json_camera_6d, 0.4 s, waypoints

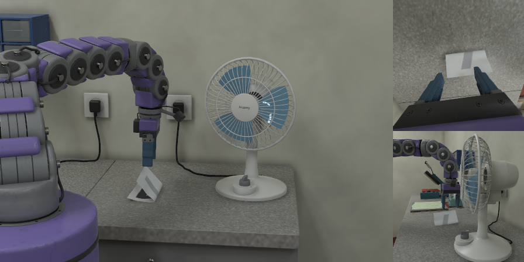R -137 80 1901, -4 97 23, -5 22 -97, 72. Base. Camera 638, 0 -97 -24
{"arm": {"position": [-0.137, 0.080, 1.901], "rotation": [0.998, 0.048, -0.038, -0.048, 0.224, -0.974], "gripper": 0.072}, "base": [0.000, 0.000, 0.000]}

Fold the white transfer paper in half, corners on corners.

{"arm": {"position": [-0.111, 0.122, 1.889], "rotation": [0.990, 0.077, -0.121, -0.136, 0.237, -0.962], "gripper": 0.072}, "base": [0.000, 0.000, -0.001]}
